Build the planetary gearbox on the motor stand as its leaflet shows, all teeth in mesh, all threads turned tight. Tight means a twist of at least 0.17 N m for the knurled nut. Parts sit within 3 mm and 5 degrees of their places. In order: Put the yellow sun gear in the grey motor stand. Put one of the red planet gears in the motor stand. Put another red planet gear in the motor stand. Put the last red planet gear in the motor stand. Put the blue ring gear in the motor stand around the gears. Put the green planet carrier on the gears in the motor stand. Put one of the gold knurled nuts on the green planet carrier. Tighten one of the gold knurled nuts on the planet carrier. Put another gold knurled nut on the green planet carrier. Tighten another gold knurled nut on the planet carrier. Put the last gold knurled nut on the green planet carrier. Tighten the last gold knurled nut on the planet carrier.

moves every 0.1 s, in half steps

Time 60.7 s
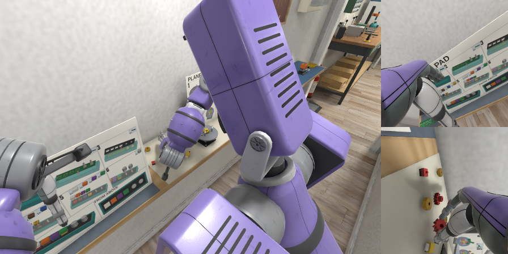C537 R488657410546568557426495567074t514520628i521564627m504653602r482649592e523575408 L431593307500600500576500435096t515512623i521394624m504394625r487393622e460570221

hold
hold
R500510500
R500520500
R500520500
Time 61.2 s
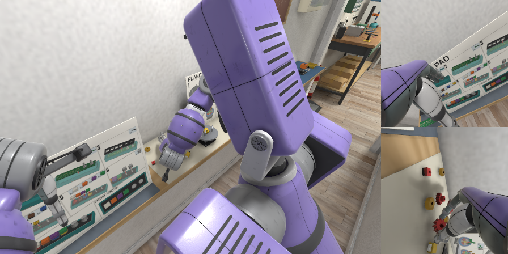C537 R488659410546568557426495567074t514520628i521564627m504653602r482649592e522577408 L431593307500600500576500435096t515512623i521394624m504394625r487393622e460570221

R500512500e504516507
R500506500
hold
hold
hold
Rt500498500i500503500r500497503
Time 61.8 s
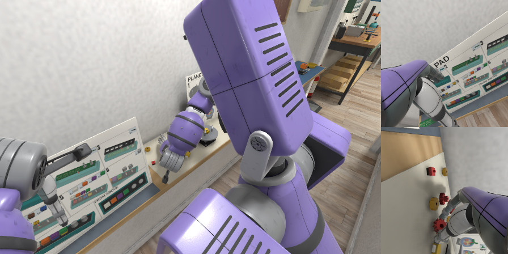C537 R488661410546569557426495567074t514520628i521564626m504653602r482649592e523579409 L431593307500600500576500435096t515512623i521394624m504394625r487393622e460571221

Ri499503500
Rr500497504
Rt501499500i500503500
Ri500503500
Rr500499501
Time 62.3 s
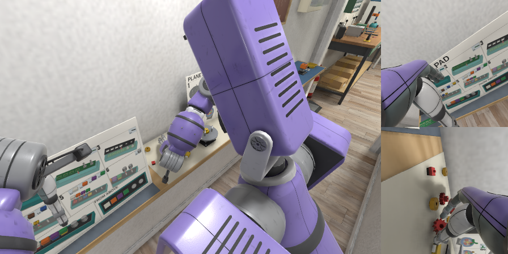C537 R488661410546569557426495567078t514518628i521568626m504653602r482645597e523579409 L431593307500600500576500435096t515512623i521394624m504394625r487393622e460571221

Ri500503500
Ri500503500
hold
Ri500503500
hold
Ri500503500
hold
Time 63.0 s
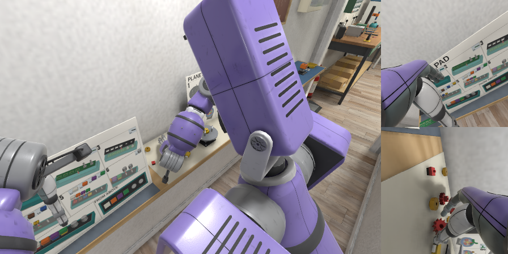C537 R488661410546569557426495567081t515518628i521575627m504653602r483645598e523579409 L431593307500600500576500435096t515512623i521394624m504394625r487393622e460571221

R504498498i500503500
R507496496497500504500
R506496499487500511500i500503500
R505496502479500517500
R504498504473502522500i500502500
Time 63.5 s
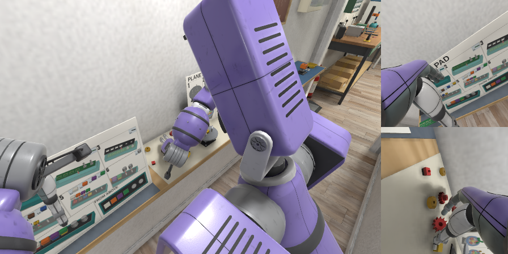C537 R489660410539578549426495567083t515518628i521578627m504653602r483645598e528578413 L431593307500600500576500435096t515512623i521394624m504394625r487393622e460571221

R505498506472502525500
R505498506471502523500
R504496504471502523500
R504498504474500524500e579520537
R505498506474500524500
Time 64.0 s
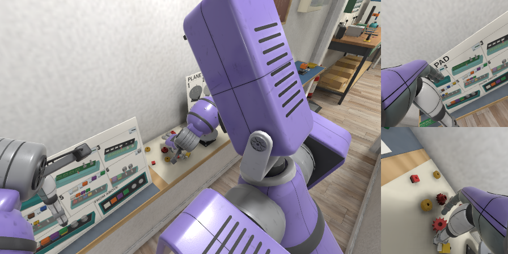C537 R489660410520594526428496569083t515518628i521579627m504653602r482645598e546578423 L431593307500600500576500435096t515512623i521394624m504394625r487393622e460571221

R506500508471502523500
R505500506471502523500
R504502504472500525500
R504500504472500525500
R505500506472500525500
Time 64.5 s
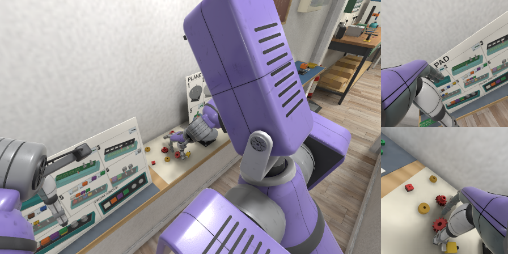C537 R490660411499600500429499570083t515518628i521579627m504653602r482645598e567583428 L431593307500600500576500435096t515512623i521394624m504394625r487393622e460571221

R505502506472500525500e571512503
R505504506471500523500e567512500
R505502506471500523500
R505502506472500525500
R505504506472500525500
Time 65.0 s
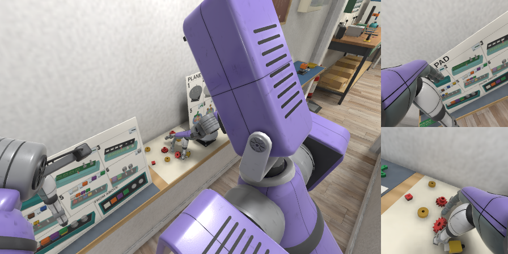C537 R490661412477594475429501570083t515518628i521579627m504653602r482645598e585588428 L431593307500600500576500435096t515512623i521394624m504394625r487393622e460571221

R504504504472498525500
R503504505472498525500
R503504505472498525500
R504504504473500522500
R504502503484500512500
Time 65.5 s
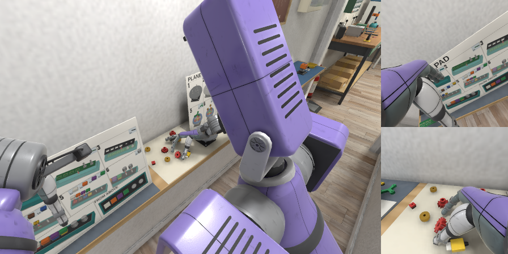C537 R490661412459578453427503569083t515518628i521579627m504653602r482645598e596593426 L431593307500600500576500435096t515512623i521394624m504394625r487393622e460571221

R501502502494500505500
hold
hold
Rt499498500i500495500
Ri501497501
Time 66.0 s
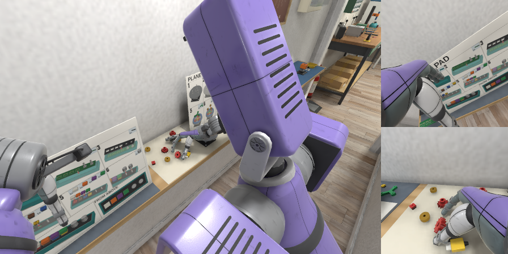C537 R490661412458577452427503568083t514517628i521577627m504653602r482645598e596593425 L431593307500600500576500435096t515512623i521394624m504394625r487393622e460571221

Rt499498500i502497501
Rt500507500i502496500
Ri501494500
Rt500507500
Ri499495500
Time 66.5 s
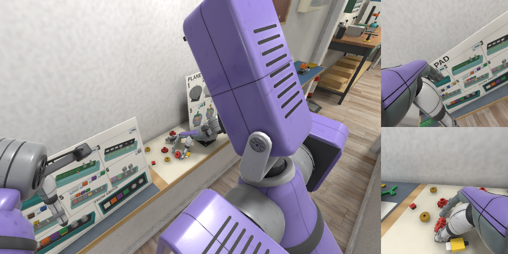C537 R490661412458577452427503568074t514523628i523571627m504653602r482645598e596593425 L431593307500600500576500435096t515512623i521394624m504394625r487393622e460571221

Rt500501500i499494499
Ri499494499
Rt499498500i499494499
Ri500494499
hold
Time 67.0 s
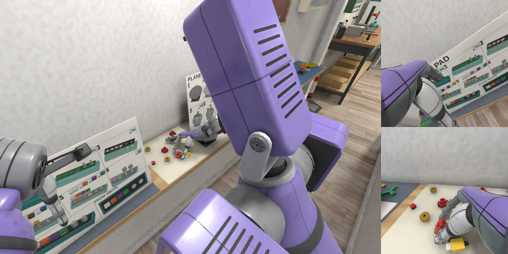C537 R490661412458577452427503568074t513520628i522564626m504653602r482645598e596593425 L431593307500600500576500435096t515512623i521394624m504394625r487393622e460571221

R500498500504500498500t500502500i500497499
R499494498512500492500
R496490497521500483500t501503500e479480506
R496488496526500480500
R496490496528500480500
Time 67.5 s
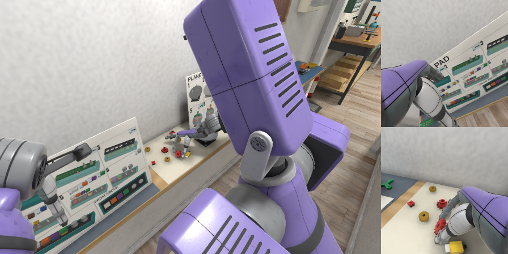C537 R490660412468588465428501569074t513520628i522564626m504653602r482645598e593590426 L431593307500600500576500435096t515512623i521394624m504394625r487393622e460570221

R497494495528500480500
R496494493528500480500
R497496495528500480500
R496496496528500480500e445476507
R496498496527500478500
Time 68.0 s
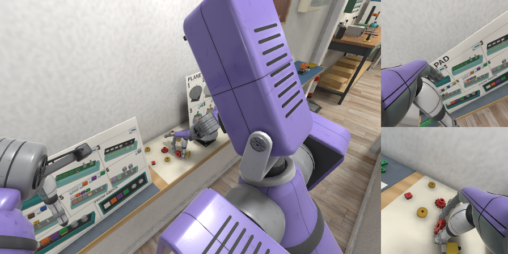C537 R490659412485598489428497569074t513520628i522564626m504653602r482645598e582586428 L431594307500600500576500435096t515512623i521394624m504394625r487393622e460571221

R495498494527500478500
R495498494526500480500
R495500494528498480500
R496500496528498480500
R496498496528500480500
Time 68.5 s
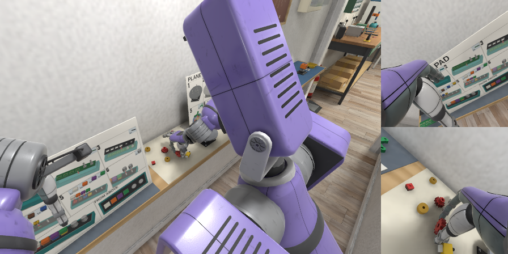C537 R490659411504599514426493567074t513520628i522564626m504653602r482645598e565582428 L431593307499600500576500435096t515512623i521394624m504394625r487393622e460571221

R496498493528500480500
R496500493526500480500e429486482
R496504496525500479500
R496504496527500478500
R497504495528500480500
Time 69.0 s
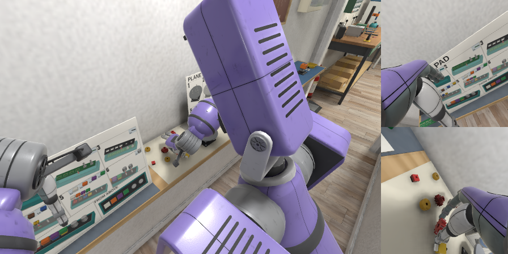C537 R489659411523590538425491565074t513520628i522564626m504653602r482645598e546580423 L431593307500600500576500435096t515512623i521394624m504394625r487393622e460570221

R497502495528500480500
R497504495528500480500
R495506494528500480500e436506465
R495510494528500480500e436508460
R496510496526500480500
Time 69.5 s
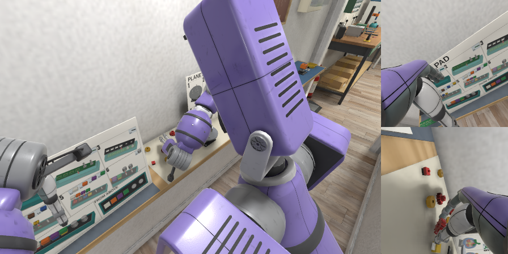C537 R489660410538571559423489563074t513520628i522564626m504653602r482645598e529582415 L431593307499600500576500435096t515512623i521394624m504394625r487393622e460570221

R496512496528500480500
R498512496526500480500
R499506498516500488500
R499502498
hold
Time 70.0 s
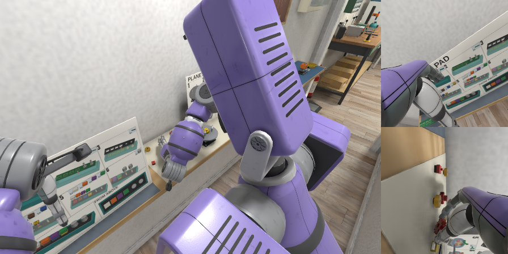C537 R489661410545557568422488561074t513520628i522564626m504653602r482645598e520586408 L431593307500600500576500435096t515512623i521394624m504394625r487393622e460570221

hold
Rt501498500i500503500
Ri499503500
hold
Ri499503500
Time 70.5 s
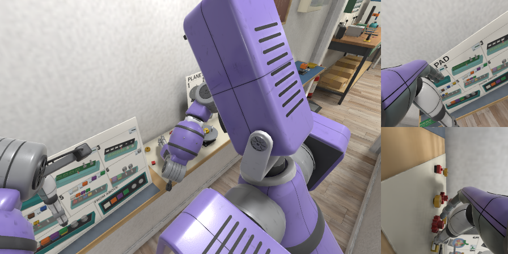C537 R489661410545558568422488561077t514518628i521567626m504653602r482645598e520586408 L431593307500600500576500435096t515512623i521394624m504394625r487393622e460570221

hold
Ri500503500
Ri500503500
hold
Ri500503500
hold
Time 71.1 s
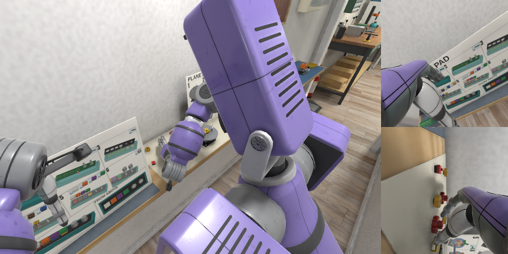C537 R489661410545558568422488561080t514518628i521572626m504653602r482645598e520586408 L431593307500600500576500435096t515512623i521394624m504394625r487393622e460570221

Ri500503500
hold
R500498500498500501500t501483498i495499499m499477517r501477517
R501484502490500507500t501482496i494497499m499425520r504426519
R501470502482502513500t501488496m501397486r507401484
R504468503475502517500t500498498i498497500m503418454r506423450
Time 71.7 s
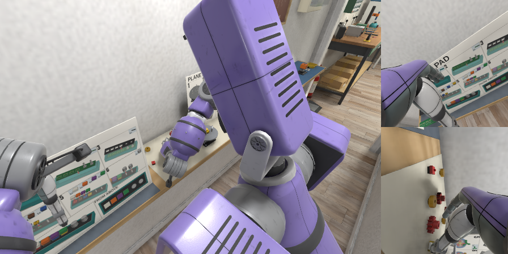C537 R489658410542564564423489562058t515503625i515571625m504580622r486573616e524583411 L431593307500600500576500435096t515512623i521394624m504394625r487393622e460571221

R504474503471502519500t500504499e553466534
R502478504470502521500t500506500m501493477
R502482504469504522500t500508499
R504484504467504523500t500511500
R504484504467502523500t500512500
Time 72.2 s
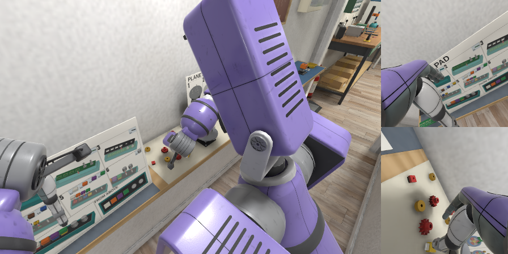C537 R489653410529586541426492567029t515512624i515569625m506543575r490540566e541577421 L431593307500600500576500435096t515512623i521394624m504394625r487393622e460571221

R503484505467502523500t500501500i500499500
R504486504467502523500t500509499i501490498m500500498r500500499e576498523
R504486504469504522500t500502500i500501500m500500499r501500500
R504486504469504522500t500505500
R504486503470502521500t500503500m500500501
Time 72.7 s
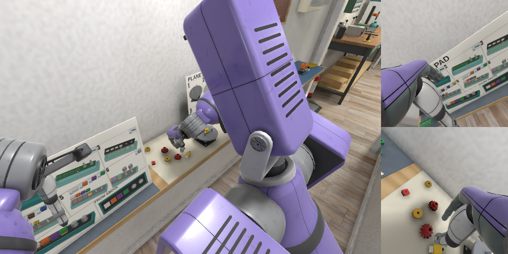C537 R489649410510599513429498571019t515521624i515568625m506543574r491540566e561578427 L431593307500600500576500435096t515512623i521394624m504394625r487393622e460571221

R504490503472502520500
R502494504482502513500r499500500
hold
hold
hold
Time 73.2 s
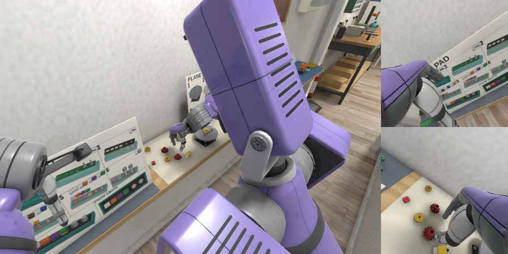C537 R489648410500600500430500571018t515524624i515570625m506543574r490540566e571580428 L431593307500600500576500435096t515512623i521394624m504394625r487393622e460571221

R499520498
R500540496502498499500
R500550496e485520501
R499548498e487516502
R500538500
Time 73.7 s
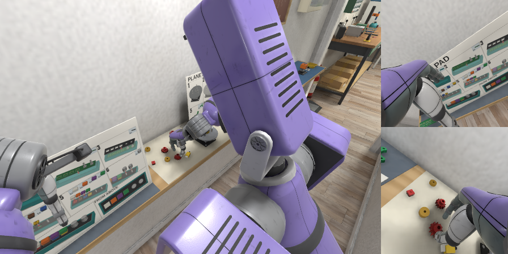C537 R489657409500600500429500571018t515524624i515570625m506543574r490540566e568584428 L431593307500600500576500435096t515512623i521394624m504394625r487393622e460571221

R502524499
R500510500
hold
hold
hold
Rt500504500i500495500
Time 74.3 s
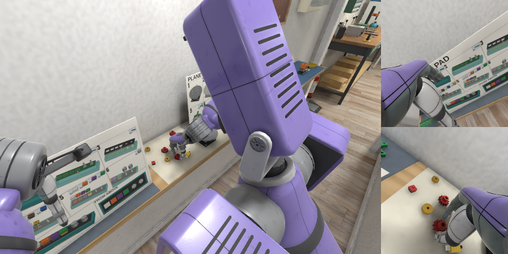C537 R489661409500600500429500571018t515524624i515570625m506543574r490540566e567586428 L431593307500600500576500435096t515512623i521394624m504394625r487393622e460571221

hold
Rt500504500i500495500
Rt500504500i500495500
Ri500495500
Rt500503500i500495500
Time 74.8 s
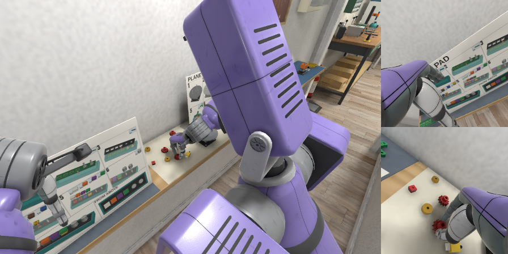C537 R489661409500600500429500571008t515530624i515562626m506543574r490540566e567586428 L431593307500600500576500435096t515512623i521394624m504394625r487393622e460571221

Rt500503500i501494500
Rt500504500i501494500
Rt500502500i501496499
Rt500506498i501493497m500500498r500500498
Rt501510496i502489495m500500497r500500497
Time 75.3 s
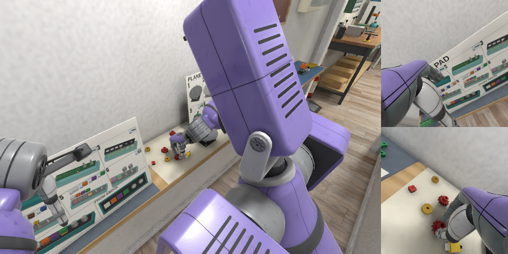C537 R489661409500600500429500571007t515530625i516560626m506544573r490540565e567586428 L431593307500600500576500435096t515512623i521394624m504394625r487393622e460571221

Rt501512496i502488495
Rt501512497m500500497r500500497
Rt500508498i500492497m500500497r500500497
Rt500505499i500495499m500500497
Rm500500497r500501497
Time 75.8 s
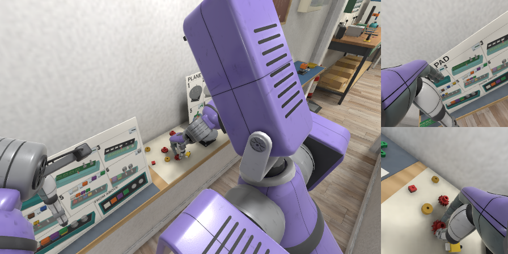C537 R489661409500600500429500571007t515530624i516560626m506544569r490540561e567586428 L431593307500600500576500435096t515512623i521394624m504394625r487393622e460571221

Rm500500497
R500490500
R500470500
R500444500
R501424502e516458497
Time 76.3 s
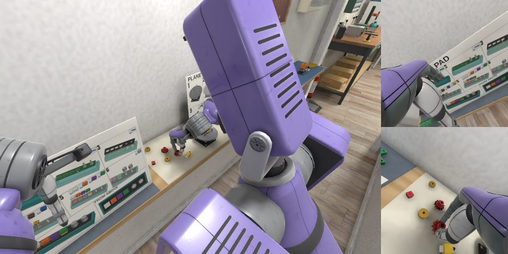C537 R489652409500600500429500571007t515530624i516560626m506544566r490541559e569583428 L431593307500600500576500435096t515512623i521394624m504394625r487393622e460571221

R508414507e528454497
R519410515e544460494
R537422531500494500500e574474492
R561442550500484500500
R578466564499478498500t500506499i501494498
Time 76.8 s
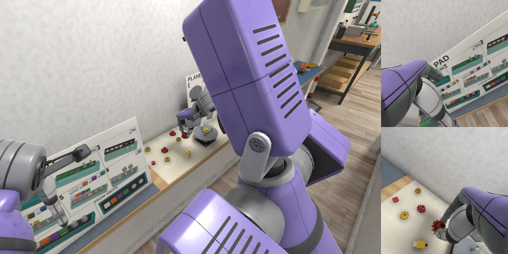C537 R499633417500600501424500565007t515530624i516560626m506544566r490541559e586576427 L431594307500600500576500435096t515512623i521394624m504394625r487393622e460571221

R588480575500476500500t500507498i501493497r500501500
R586500571500478500500t500508498i501492497m500501499r500501499
R578512564500478500500t500510497i501491497m500501498r500501498
R561520550499484498500t501511497i502489497m500501497r500501498
R535530530t501512497i502488496
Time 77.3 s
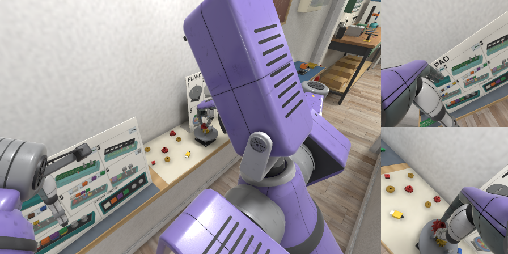C537 R519634434500600500414500551008t515530624i516560626m506545564r490543557e615587417 L431593307500600500576500435096t515512623i521394624m504394625r487393622e460571221

R513526513502498499500r500501499
Rt501510498i501490497m500500499
R500502500t501506498i501493498
Rt500505499i500495499m500499501r500499501
Ri501494498m500499502r500499502
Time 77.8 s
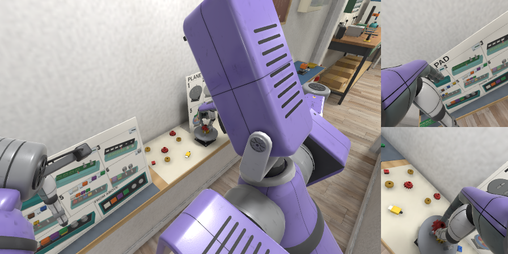C537 R520637435500600501414500551007t515530624i516560626m507544564r490543557e616589416 L431593307500600500576500435096t515512623i521394624m504394625r487393622e460571221

R500502500m500499503
R501506502497502499500r500499502
R501510502497504499500
R500512500
R500514500
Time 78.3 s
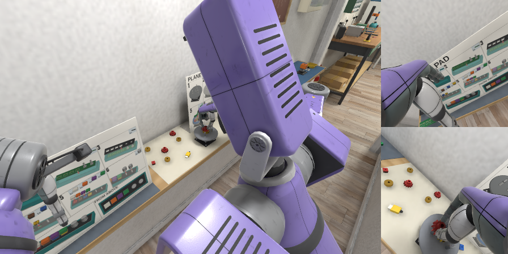C537 R520639435500600499415501552007t515530625i516560625m507544566r490542559e616589416 L431593307500600500576500435096t515512623i521394624m504394625r487393622e460571221

R500518500498500501500
R500522500
R500528500500500500500
R500526500
R502522499
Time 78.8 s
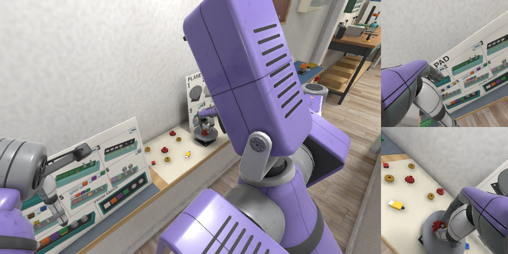C537 R520645435500600499415501552007t515530625i516560626m507544566r490542559e616589417 L431593307500600500576500435096t515512623i521394624m504394625r487393622e460571221

R500516500
R500518500
R500514500
hold
Rt501506498m500500501
Rt501507498i501493498
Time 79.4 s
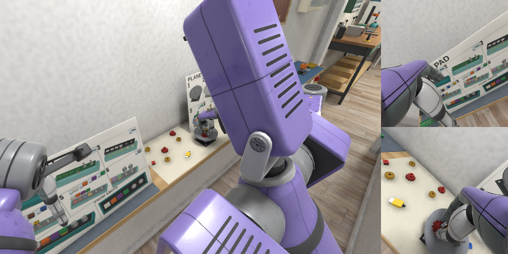C537 R520648435500600499415501552007t515530624i516560625m507544566r490542559e615590417 L431593307500600500576500435096t515512623i521394624m504394625r487393622e460571221

Rt501508498i501491498m500501499r500501499
Rt501507498i501493498m500500499
Rt500503499i500499499m500500502r500499503
Rt500498500i499505500m500499506r500499505
Rt500496500i499508500m500500504r500499506
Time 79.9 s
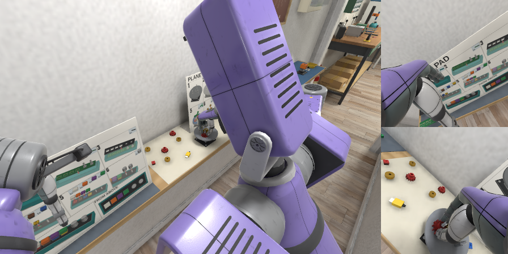C537 R520648435500600499415501552008t515530624i516562625m507543570r490541562e615590417 L431593307500600500576500435096t515512623i521394624m504394625r487393622e460571221

Rt500495500i499508500r500499505
R500500500t500495501m500500502
Rt500497500i500501500
Rt500499500
Rt500501500m499500502
R500498500
